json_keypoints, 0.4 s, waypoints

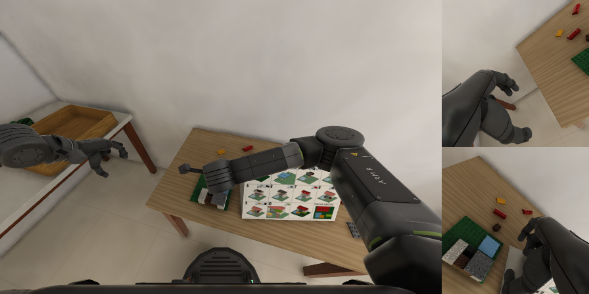R 367 1 221, 0 0 -100, 98 -20 0, 35, tips 15 12 111, 15 81 112, 6 44 74, -10 40 66, -21 39 60. L 374 369 313, 0 0 -100, -97 26 0, 68, tips 15 -5 124, 24 -89 126, 6 -88 125, -10 -40 66, -21 -39 60. Base. Head 0 47. Camera 72 3 726, 68 0 -73, 0 -100 0
{"right": {"points": [367.8, 0.7, 341.4, 340.4, 6.5, 221.5, 394.3, -4.5, 221.3], "thumb": [15.2, 12.4, 110.7], "index": [15.3, 81.3, 111.9], "middle": [6.4, 43.5, 74.3], "ring": [-9.9, 40.5, 66.2], "little": [-21.5, 39.2, 59.8]}, "left": {"points": [373.8, 369.5, 432.6, 331.0, 380.7, 312.7, 416.2, 358.0, 312.6], "thumb": [15.0, -5.4, 124.3], "index": [24.1, -88.9, 125.7], "middle": [6.3, -88.2, 125.1], "ring": [-10.0, -39.9, 65.9], "little": [-21.1, -39.4, 59.8]}, "base": [0.0, 0.0, 0.000], "head": [0.000, 0.820]}

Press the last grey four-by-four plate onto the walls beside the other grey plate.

{"right": {"points": [376.2, -42.8, 414.1, 347.9, -39.6, 294.3, 402.8, -46.0, 293.9], "thumb": [15.0, 12.1, 110.7], "index": [15.3, 81.0, 111.8], "middle": [6.5, 43.5, 74.4], "ring": [-10.0, 40.5, 66.3], "little": [-20.9, 39.3, 59.9]}, "left": {"points": [372.6, 369.6, 432.5, 330.6, 381.0, 312.2, 416.5, 358.5, 312.8], "thumb": [15.1, -5.0, 124.3], "index": [24.2, -89.7, 125.4], "middle": [6.3, -88.1, 125.1], "ring": [-10.0, -39.9, 65.8], "little": [-21.6, -39.3, 59.3]}, "base": [0.1, -0.4, 0.000]}
